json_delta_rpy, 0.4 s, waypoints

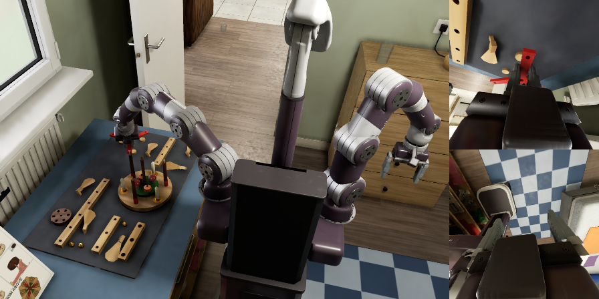R 229 -377 307, 0 0 -100, 0 -100 0, 94. L 386 678 85, 34 15 -93, -40 92 0, 19. Base. Camera -796 50 1166, 75 13 -65, 21 -98 5

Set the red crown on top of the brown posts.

{"right": {"position": {"x": -0.7, "y": -0.1, "z": 0.2}, "rotation": {"roll": 0.1, "pitch": -0.1, "yaw": 0.0}}, "left": {"position": {"x": -91.3, "y": -27.6, "z": 106.3}, "rotation": {"roll": -0.5, "pitch": 0.4, "yaw": -15.2}, "grip": 0.00}, "base": {"forward": -0.2, "left": 0.0, "turn_left": 0.0}}
